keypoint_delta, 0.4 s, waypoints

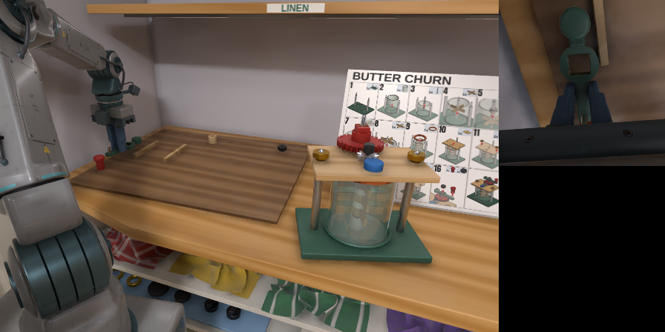R -368 343 879, 1 100 0, 91 -1 -40, 16. Base. Camera 390, 0 42 91, 100 0 0

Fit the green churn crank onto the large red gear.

R616454440512500487487500515 B500500500
